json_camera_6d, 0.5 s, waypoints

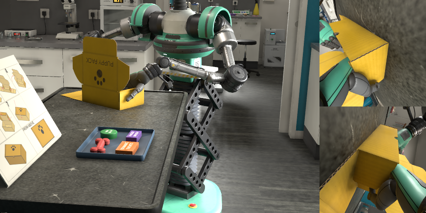R -307 -71 2044, -53 59 -60, 81 14 -57, 0, tips 17 36 107, 19 50 108, 6 45 63, -10 43 56, -22 42 51. L -139 -29 1915, -42 67 -61, 74 -13 -66, 15, tips 15 -30 125, 21 -64 126, 4 -57 126, -13 -52 122, -28 -53 110. Base. Camera 484, 2 -97 -25
{"right": {"position": [-0.307, -0.071, 2.044], "rotation": [0.250, 0.791, 0.559, 0.811, 0.144, -0.567], "gripper": 0.000, "thumb": [0.017, 0.036, 0.107], "index": [0.019, 0.050, 0.108], "middle": [0.006, 0.045, 0.063], "ring": [-0.010, 0.043, 0.056], "little": [-0.022, 0.042, 0.051]}, "left": {"position": [-0.139, -0.029, 1.915], "rotation": [0.525, 0.730, 0.437, 0.738, -0.135, -0.661], "gripper": 0.015, "thumb": [0.015, -0.030, 0.125], "index": [0.021, -0.064, 0.126], "middle": [0.004, -0.057, 0.126], "ring": [-0.013, -0.052, 0.122], "little": [-0.028, -0.053, 0.110]}, "base": [0.000, 0.000, 0.000]}

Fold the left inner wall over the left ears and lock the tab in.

{"right": {"position": [-0.308, -0.068, 2.044], "rotation": [0.248, 0.791, 0.559, 0.810, 0.148, -0.568], "gripper": 0.000, "thumb": [0.020, 0.057, 0.093], "index": [0.024, 0.032, 0.093], "middle": [0.006, 0.045, 0.063], "ring": [-0.010, 0.044, 0.056], "little": [-0.021, 0.041, 0.052]}, "left": {"position": [-0.137, -0.021, 1.913], "rotation": [0.505, 0.757, 0.414, 0.741, -0.135, -0.658], "gripper": 0.000, "thumb": [0.020, -0.068, 0.108], "index": [0.020, -0.041, 0.117], "middle": [0.005, -0.044, 0.119], "ring": [-0.013, -0.053, 0.122], "little": [-0.028, -0.055, 0.110]}, "base": [0.000, 0.000, 0.000]}
